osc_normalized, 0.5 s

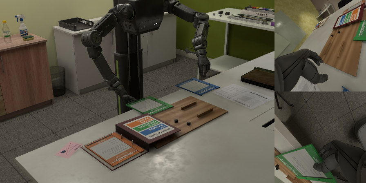R 382 -390 -1, 97 24 0, 0 0 -100, 22, tips 12 22 105, 18 56 105, 3 57 106, -11 57 102, -23 59 92. L 623 -68 148, 7 -5 -100, -82 56 -9, 34, tips 12 -16 104, 20 -63 106, 5 -63 105, -8 -34 56, -18 -33 50. Base. Camera 1806 -1642 920, -68 61 -41, 68 73 -3

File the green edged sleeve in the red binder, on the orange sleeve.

[0.000, 0.000, 0.000, 0.000, 0.000, 0.000, 0.78, 0.000, 0.049, 0.000, 0.000, -0.026, 0.000, 0.000, -0.046, 0.000, 0.000, -0.033, -0.005, -0.001, -0.042, 0.000, 0.000, 0.000, 0.000, 0.000, 0.000, 0.000, 0.14, 0.000, 0.000, 0.000, 0.000, 0.000, 0.000, 0.000, 0.000, 0.000, 0.000, 0.000, 0.000, 0.000, 0.000, 0.000, 0.000, 0.000, 0.000]
